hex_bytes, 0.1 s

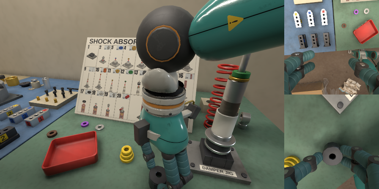R 32 243 168, 1 100 1, 55 0 -84, 29, tips 0 -23 145, 12 23 146, -12 23 147. L -354 -31 274, 0 100 0, 93 0 -37, 60, tips 0 39 145, 12 -38 146, -12 -38 146. Base. Head 22 25. Camera 276, 0 42 91, 100 0 0

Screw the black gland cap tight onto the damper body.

80B8077A7800800800E21800800800800800800800800800800800800800800800861800800800800800800800800800800800800800800
